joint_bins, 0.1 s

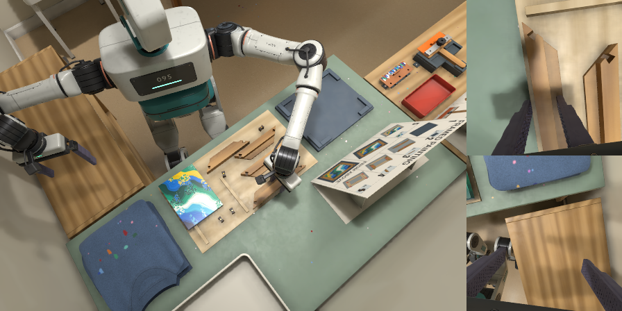R joints 131 81 -97 120 114 -115 44, 310 -370 206, 0 0 -100, 0 -100 0, 128. L joints 112 41 -123 85 -72 74 -32, 526 275 31, 0 0 -100, -93 -37 -1, 42. Torso joints 263. Base. Camera 764 84 1027, -37 6 -93, 29 95 -5

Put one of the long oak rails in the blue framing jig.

128 128 128 128 128 128 128 255 128 128 128 128 128 128 128 4 128 128 128 128
